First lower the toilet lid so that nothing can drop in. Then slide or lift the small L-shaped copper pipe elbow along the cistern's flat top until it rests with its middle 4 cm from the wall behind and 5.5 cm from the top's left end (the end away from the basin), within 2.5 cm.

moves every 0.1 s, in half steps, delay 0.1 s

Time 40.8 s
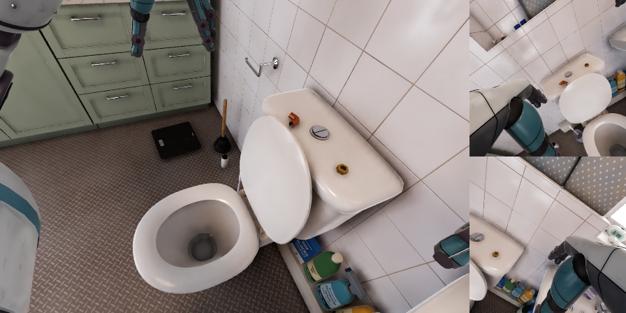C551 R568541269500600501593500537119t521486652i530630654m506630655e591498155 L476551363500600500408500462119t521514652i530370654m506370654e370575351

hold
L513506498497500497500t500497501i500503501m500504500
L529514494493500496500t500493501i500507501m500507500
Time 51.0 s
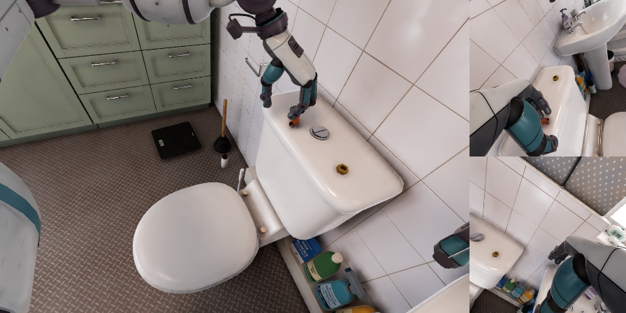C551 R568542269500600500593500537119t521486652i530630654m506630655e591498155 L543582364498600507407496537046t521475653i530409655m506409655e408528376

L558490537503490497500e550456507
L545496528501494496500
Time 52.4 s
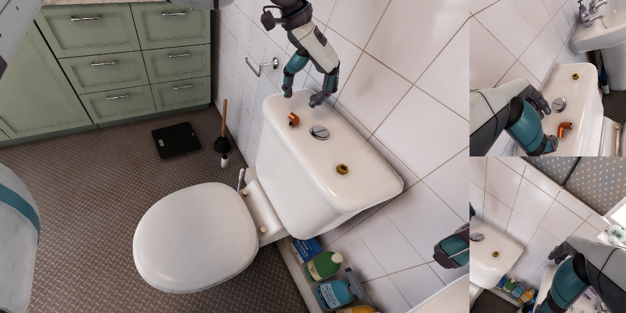C551 R568541269500600501593500537119t521486652i530630654m506630655e591498155 L553581370499600507405497532046t521475653i530409655m506409655e417520377

L496546483
L496550486500498500500
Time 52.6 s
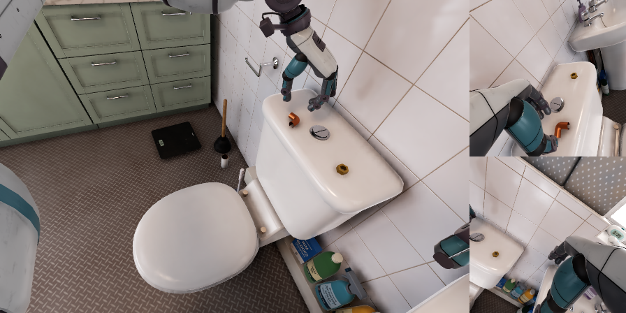C551 R568541269500600501593500537119t521486652i530630654m506630655e591498155 L553584369499600507405497531046t521475653i530409655m506409655e417521377

L498548493
L498540496
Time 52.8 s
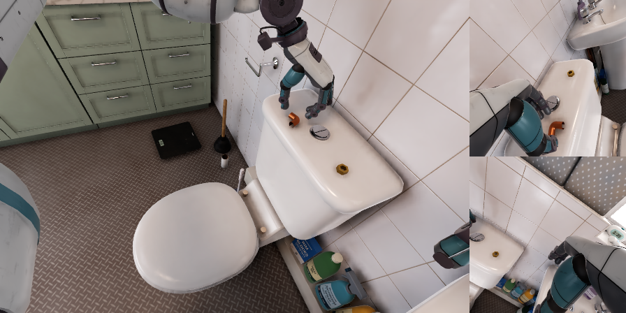C551 R568541269500600500593500537119t521486652i530630654m506630655e591498155 L553589367499600507405497530046t521475653i530409655m506409655e417522377

L500528497
L501518499500500500500
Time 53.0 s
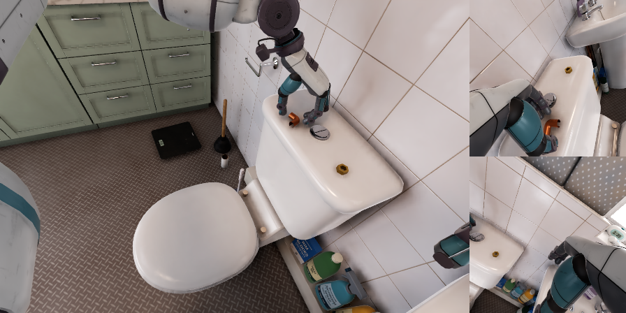C551 R568541269500600500593500537119t521486652i530630654m506630655e591498155 L552594367499600507405497530046t521475653i530409655m506409655e417522377

L500510500
hold
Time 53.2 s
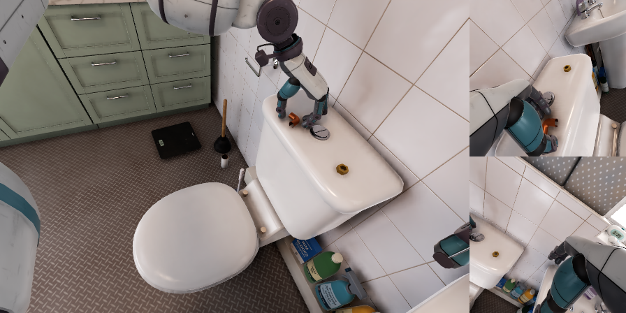C551 R568541269500600500593500537119t521486652i530630654m506630655e591498155 L553596367499600507405497530046t521475653i530409655m506409655e418522377

hold
Lt500498500i500502500m500502500
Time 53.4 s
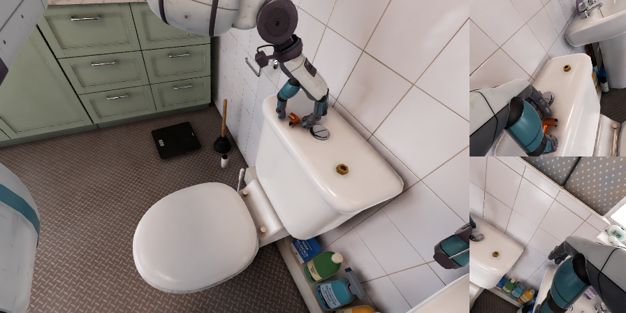C551 R568541269500600501593500537119t521486652i530630654m506630655e591498155 L553596367499600507405497530046t521475653i530409655m506409655e418522377

Lt500495500i500505500m500505500
Lm500505500
Lt500496500i500505500m500505500
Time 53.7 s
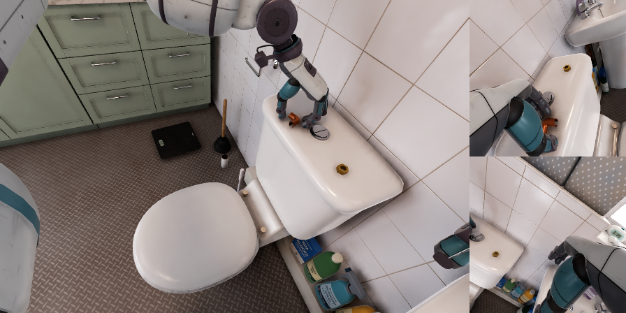C551 R568541269500600501593500537119t521486652i530630654m506630655e591498155 L553596367499600507405497530043t521474653i530410655m506411655e418523377

Lt500496500i500505500m500505500
Li500505500m500505500
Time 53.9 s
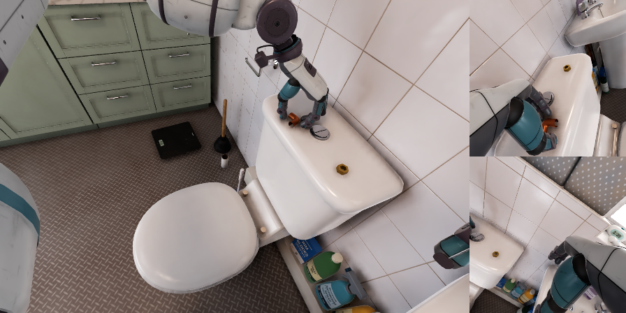C551 R568541269500600501593500537119t521486652i530630654m506630655e591498155 L553596367499600507405497530037t521471653i530413655m506414655e418523377

Lt500497500i500505500m500505500
Lt500496500i500505500m500505500
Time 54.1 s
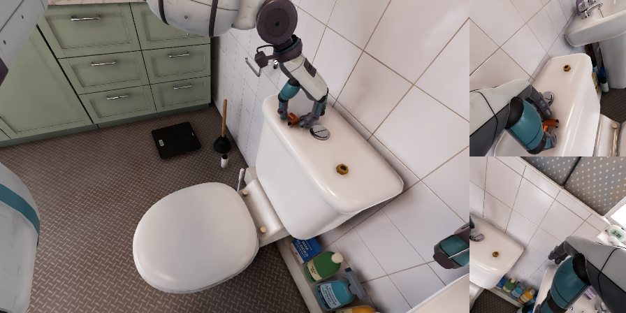C551 R568541269500600501593500537119t521486652i530630654m506630655e591498155 L553596367499600507405497530031t521469653i530416655m506417655e418523377

Lt500496500i500506500m500505500
Lt500499500i500502500m500501500
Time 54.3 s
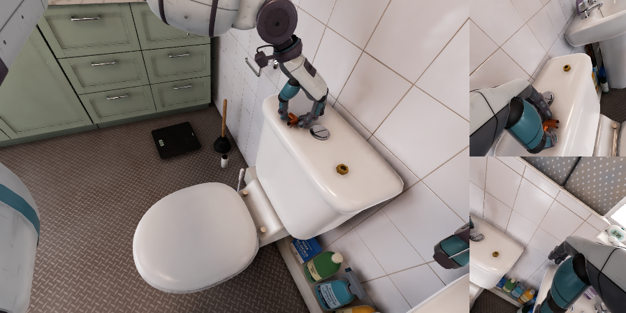C551 R568541269500600501593500537119t521486652i530630654m506630655e591498155 L553596367499600507405497530027t521468654i530420655m506421655e418523377

Lt501493498i500504498m500502498
Lt501487497i500507497m500503498
Lt501486496i500508497m500504498
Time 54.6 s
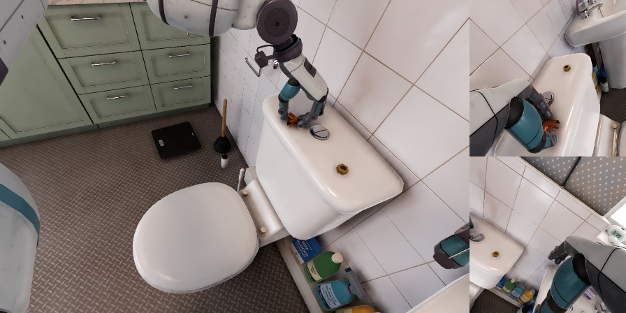C551 R568541269500600501593500537119t521486652i530630654m506630655e591498155 L552596367499600507405497530027t521467653i530419655m506421655e418523377

Lt501486497i500509498m500504499
Lt501491498i500506499m500503499
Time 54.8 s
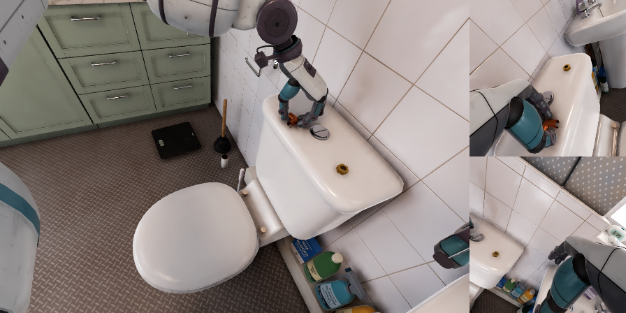C551 R568541269500600501593500537119t521486652i530630654m506630655e591498155 L552596367499600507405497530025t521466653i530420654m506421654e418523377

hold
hold
